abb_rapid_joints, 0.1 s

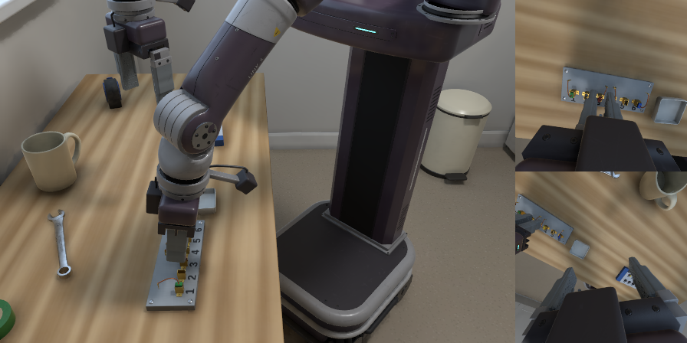R joints -9 42 6 89 0 42 9, 513 -119 936, 0 0 -100, 0 -100 0, 94. L joints -10 77 9 48 9 39 -42, 615 68 770, 11 -12 -99, -71 -71 1, 17. Torso joints 717. Camera 852 468 1245, -58 -56 -59, -69 72 0
T_ROB_R: MoveAbsJ [-8.9,42.2,6.2,89.4,-0.1,42.3,8.9], vmax, fine, tool0;
T_ROB_R: g_MoveTo 94.0;
T_ROB_L: MoveAbsJ [-10.0,76.5,9.4,47.7,9.3,38.8,-42.0], vmax, fine, tool0;
T_ROB_L: g_MoveTo 17.3;
Set_torso [717.5];

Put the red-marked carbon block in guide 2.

T_ROB_L: MoveAbsJ [-10.1,78.1,9.3,46.6,9.4,38.3,-42.0], vmax, fine, tool0;
